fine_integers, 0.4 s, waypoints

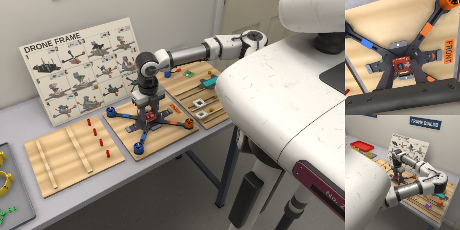R 628 113 42, 0 0 -100, 2 -100 0, 41. Base. Camera -48 486 800, 58 -41 -70, -56 -83 2
62814,11318,4186,-31377,-300,59,4101,0,0,0

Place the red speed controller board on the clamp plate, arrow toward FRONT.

62824,11314,3437,-31375,-301,62,3292,-3,0,0
